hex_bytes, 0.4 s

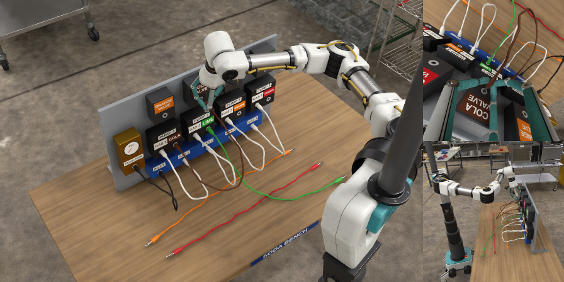R -34 1162 1261, -16 96 21, -80 0 -60, 7, tips 0 -17 199, 3 4 196, -6 4 197. Base. Camera 1492, -1 73 69, 100 1 0

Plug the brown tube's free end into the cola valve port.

800800800800800800E2C800800800800800800800800800800800800
